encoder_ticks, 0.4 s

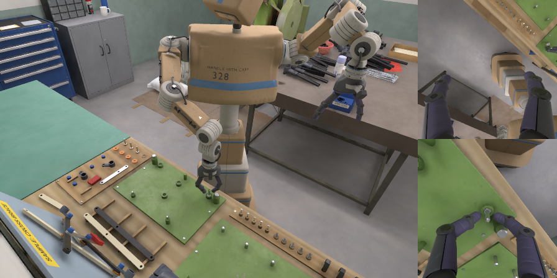R joints 77 1 -106 57 -67 -3 51, 431 -111 46, 2 2 -100, -10 99 2, 22, tips 0 -20 146, 0 19 147. L joints 142 15 -146 72 -74 58 -140, 446 310 434, 0 0 -100, 0 -100 0, 126, tips 0 75 146, 0 -74 147. Torso joints 598. Base. Camera 1176 -151 900, -79 3 -61, 2 100 3
2919,2064,842,2694,1281,2011,2626,22,0,-20,146,0,19,147,3667,2213,384,2868,1211,2709,456,126,0,75,146,0,-74,147,598,0,0,2048

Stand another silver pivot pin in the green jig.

2963,2239,873,3016,1231,1949,2754,22,0,-20,146,0,20,147,3667,2214,385,2868,1211,2709,456,126,0,75,146,0,-74,147,598,0,0,2048
